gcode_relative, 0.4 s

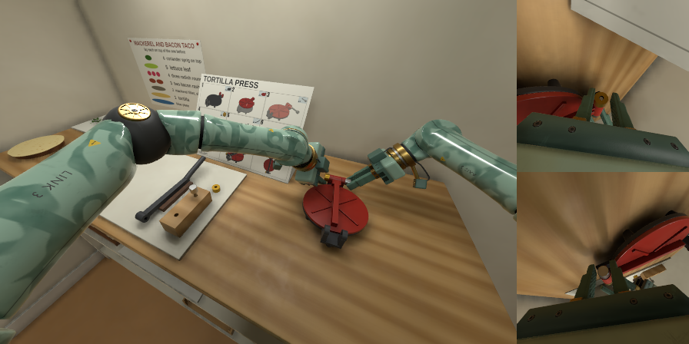R 640 -183 40, -7 67 -74, -96 16 23, 25. L 652 -101 44, 44 -55 -71, 80 -13 59, 29. Base. Head 11 40. Camera 202 16 406, 76 15 -64, 19 -98 0

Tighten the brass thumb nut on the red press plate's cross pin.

T1 G91 G1 X0.0 Y-3.2 Z1.1
T2 G91 G1 X-1.0 Y2.6 Z0.4 A0.0 B0.0 C0.0 S28.7
